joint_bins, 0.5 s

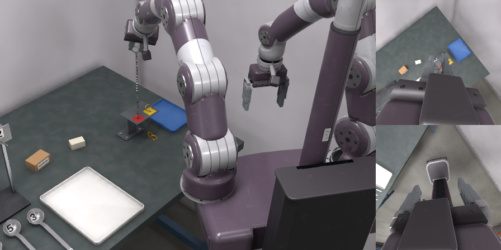R joints -26 14 -1 125 0 42 26, 347 -51 1195, 0 0 -100, 0 -100 0, 94. L joints 8 26 15 82 0 20 -19, 639 272 1247, 61 9 -79, -13 -97 -20, 23. Torso joints 872. Camera -795 469 2065, 76 -20 -61, -22 -97 4

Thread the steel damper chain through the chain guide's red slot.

128 128 128 128 128 128 128 255 126 131 127 125 124 129 133 0 128
